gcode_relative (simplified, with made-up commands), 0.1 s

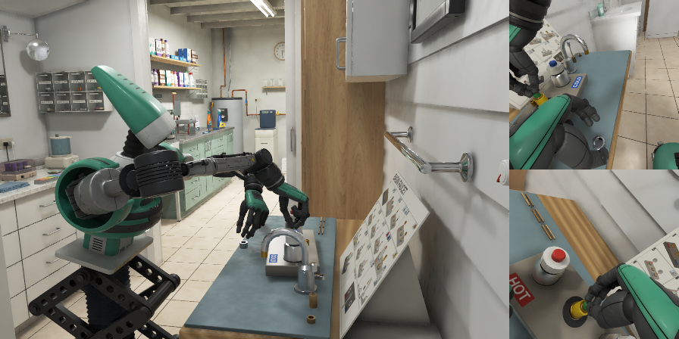R 583 1 105, 1 -1 -100, 90 43 1, 0, tips 15 43 123, 23 54 125, 6 52 123, -10 40 65, -21 39 59. L 419 45 62, -31 -27 -91, -59 80 -4, 43, tips 15 -18 124, 24 -76 125, 6 -76 125, -10 -40 66, -21 -39 59. Base. Camera 714 -1161 470, -20 96 -17, 98 20 -2

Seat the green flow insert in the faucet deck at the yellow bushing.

T1 G91 G1 X0.2 Y0.2 Z-3.8
T1 M100 (thumb) 0.7 6.3 -1.9
T1 M100 (index) -0.8 -3.9 -1.6
T1 M100 (middle) -0.1 -3.1 -1.8
T1 M100 (ring) 0.0 -0.1 -1.7
T1 M100 (little) 0.5 -0.1 -1.7
T2 G91 G1 X0.0 Y0.0 Z0.0 A0.0 B0.0 C0.0 S43.3
